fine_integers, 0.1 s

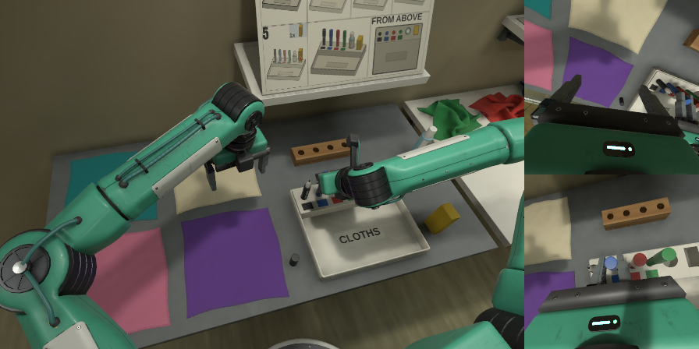R 549 -220 930, 63 -10 -77, -17 -99 -1, 20. L 591 10 1008, 0 0 -100, 0 -100 0, 110. Base. Camera 220 166 1601, 49 -29 -82, -43 -90 6
54899,-22013,93043,28960,-2535,10481,2022,59121,1015,100780,-31403,-5,38,11000,0,0,0

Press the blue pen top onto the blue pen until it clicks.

54861,-22025,92671,28970,-2539,10483,0,59114,1010,100783,-31411,-3,21,11000,1,0,0
